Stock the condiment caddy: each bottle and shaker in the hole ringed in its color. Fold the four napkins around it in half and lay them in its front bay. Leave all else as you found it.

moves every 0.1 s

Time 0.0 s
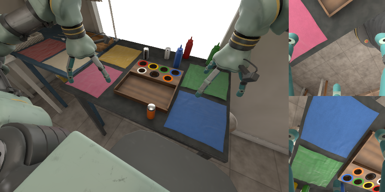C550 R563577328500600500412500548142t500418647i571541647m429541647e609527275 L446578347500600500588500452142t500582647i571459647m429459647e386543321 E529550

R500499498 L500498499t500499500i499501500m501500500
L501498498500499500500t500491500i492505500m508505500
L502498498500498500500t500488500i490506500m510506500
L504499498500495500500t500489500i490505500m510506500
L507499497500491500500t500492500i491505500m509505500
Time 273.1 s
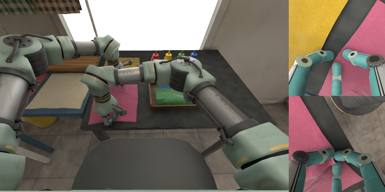C550 R461624318499600491414495450008t500487643i503501641m482510643e531561324 L461624380499600509587505450019t500520647i513492646m485491647e418545323 E500550

Rt500503500i497499500m502499500 Lt500496500i501500500m501501500
Ri497498500m503499500 Lt500496499i498501499m504502499
Rt500503499i497498499m503499499 Lt500493498i496502497m506503497
Rt500504499i496497499m503498500 Lt500499500i500500501m501500500
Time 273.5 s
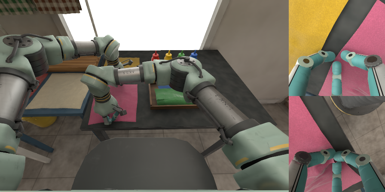C550 R461624318499600491414495450004t500489644i501501642m485509643e531561324 L461624380499600509587505451010t500516646i510494645m489494645e418545322 E500550

Lt500500501i504498501m497498501
Rt500504499i497497498m502499500 Li506497502
Rt500504499i498497499m501500500 Li504498501
Rt500501500i501499501m498501501
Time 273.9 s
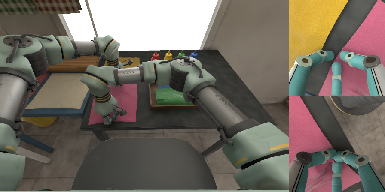C550 R461624318499600491414495450003t500489645i500502643m486509644e531561324 L461624380499600509587505451015t500515646i513492646m487492646e418545322 E500550

R501500500i502499501m496502501
R501501501t500500501i502500502m496502502
R501502501m496502502
R501502501t500499501i502500501 Lt500501500
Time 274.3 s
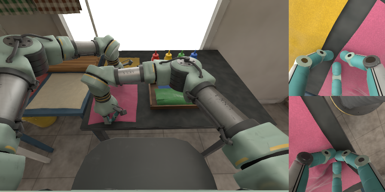C550 R461624319499600491414495450006t500490645i501503645m482511645e531561324 L461624380499600509587505451015t500516647i514492646m487492646e418545323 E500550

R500502502t500499501i502499501
hold
R500501503
Ri502499501m497501501
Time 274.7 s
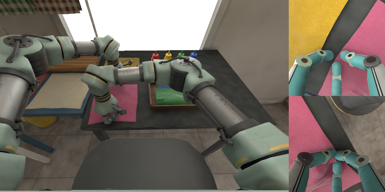C550 R460624319499600491414495450007t500490645i502503645m483511645e531561324 L461624380499600509587505451016t500516646i514492646m487492646e418545323 E500550

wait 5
Rt500501500i498497499m501499500
Rt500504498i494494496m505496498
Rt500507497i492493494m508495497
R501501500
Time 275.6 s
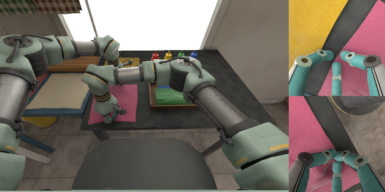C550 R460625319499600491414495450003t500491645i500503645m486509644e531561324 L461624380499600509587505451016t500516646i514492646m487492646e418545323 E500550

Ri494493495m505497498
Lt500500501
Ri493493495
hold
Rt500506497
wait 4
R501499500 L501498499t500500499
R501498500
R501497500 L501497499
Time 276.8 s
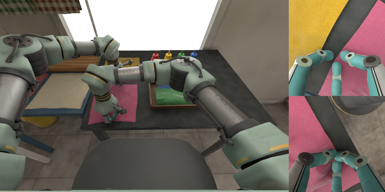C550 R461624320499600491414495450002t500491645i499503645m486508644e531561324 L461624380499600509587505451016t500516646i514492646m487492646e418545322 E500550

R501496499 L501496499t500507500i507496500m493496500
R501495499 L501495498501500501500t500516500i514492500m486492500
R501494499 L501495498t500523500i520488500m480489500
R501494500 Lt500526500i523487500m477487500
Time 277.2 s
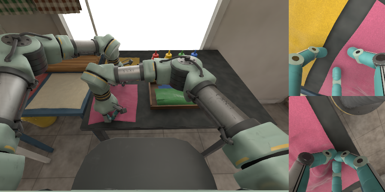C550 R461623320499600491414495450002t500491645i499503645m486508644e531560324 L461623380499600510587506450051t500535647i529483647m472484646e418544322 E500550

R501495500 L500496499t500520500i519489500m481489500
R501495500 L500496499t500512500
R501495499 L501495499
R501495499t500507497 L501496499
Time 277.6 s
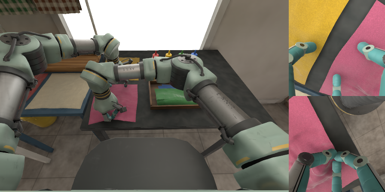C550 R461622320499600491414495450002t500491645i499503645m486508644e531559324 L461622380499600510587506451085t500551647i544475647m457475646e418544322 E500550

R501495499 L501496500
Rt500502502i501497502m495503503
hold
R501498499t500504500m496502502
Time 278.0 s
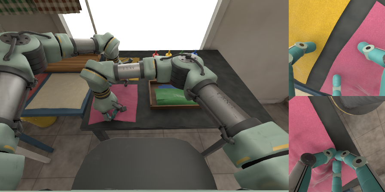C550 R461621320499600491414495450006t500491648i501503647m482510647e531559324 L461621380499600510587506451085t500551647i544475647m456475646e418543322 E500550

R501499499t500507499
Rt500508499
Rt500508499 L496501501499498500500
Rt500506497i496494497m504498499 L491503503498495500500
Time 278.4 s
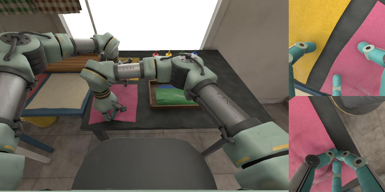C550 R461621320499600491414495450006t500494649i501505648m482511647e531559324 L460622381499600509587506452085t500551647i544475647m456475646e418543322 E500550

Rt500509495i492491494m509495497 L490505503
Rt500512492i488488490m513493494 L494504502
Rt500512493 L498506500500499500500
L501508499
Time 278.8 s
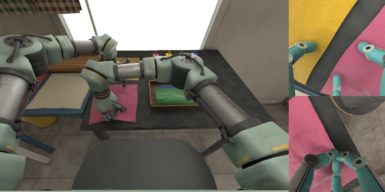C550 R461621320499600491414495450002t500495648i499505647m486508645e531559324 L458624382499600508589505455085t500551646i544475647m456475646e418545322 E500550

L501509499
Rm509495496 L501508499
L501506499m499501501
L501504499
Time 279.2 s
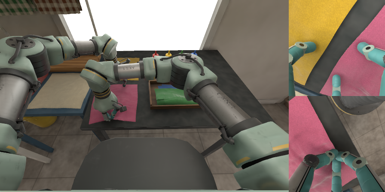C550 R461621320499600491414495450002t500495648i499505647m486508645e531559325 L458624382499600507589504455085t500550646i544475647m456474646e419546323 E500550

Lt500502501
hold
L501503498
Lm499501501
L501502498
hold
Lt500502500
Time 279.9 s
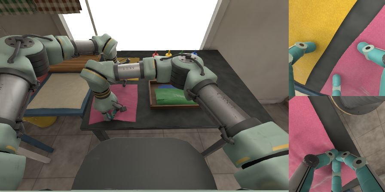C550 R461621320499600491414495450002t500495648i499505647m486508645e531559325 L458624382499600507589505455085t500550647i544475647m456474647e419546323 E500550

hold
Lt500503500m498502500
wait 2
Lt500494500i494503500m505504500
L502503497t500488500i490506500m510506500
Li490506500
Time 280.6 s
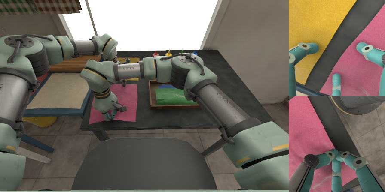C550 R461621320499600491414495450002t500495648i499505647m486508645e531559325 L458624382499600507589504455076t500547647i538478647m460476647e418546323 E500550

L500503497t500501500i490506500m510507500
L499503497i489506500m510507500
Li489506500m511507500
L501504496t500502500i489506500m501500500
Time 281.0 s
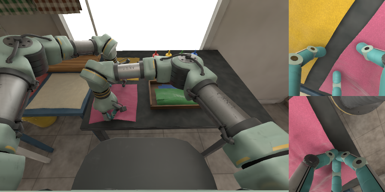C550 R461621320499600491414495450002t500495648i499505647m486508645e531559325 L458624381498600507589505455063t500549647i526485647m465480647e418545323 E500550

L502504496i489506500
L503503496t500499500m502501499
L502503496t500496500i497502498m507505499
L501503495t500492499i495503496m513509497
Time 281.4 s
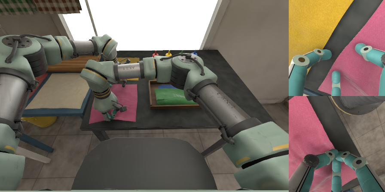C550 R461621320499600491414495450002t500495648i499505647m486508645e531559325 L458624381499600508589505455053t500545646i517490646m468480647e417545322 E500550

Lt500490499i493504495m515511496
L499503495t500490499i493504497m512508497
Lt500491499i494503498m507505498
L498503496t500491499i495503499m505503499
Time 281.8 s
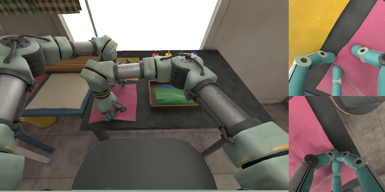C550 R461621320499600491414495450002t500495648i499505647m486508645e531559325 L459624380499600508589504455031t500538645i509494642m482489643e416545322 E500550

Lt500492499m504502499
L498503497t500492499i497502500m504502500
L498504497t500492499i497502500m503502500
L498504496i497502500m503502500
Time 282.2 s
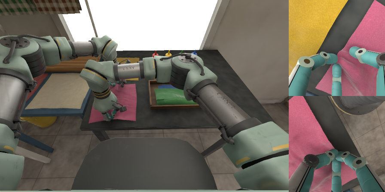C550 R461621320499600491414495450002t500495648i499505647m486508645e531559325 L459624379500600508589504455022t500534645i506497642m485492643e416545322 E500550

L498503496t500493499i497502499m503502499
L497503496t500493499i497502499m503502499
L497504496t500494499i497502499
L498504496t500494499m503501499
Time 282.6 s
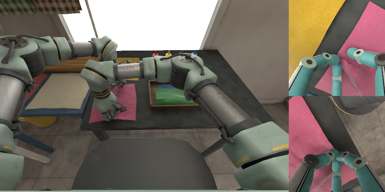C550 R461621320499600491414495450002t500495648i499505647m486508645e531559325 L459624378500600508589504455015t500530644i503499641m488493642e415545322 E500550

L498503496i498501500m503501500
L498503496t500495500i498501500
Li498501500m502501500
L498503497t500495500i497501499m503502499
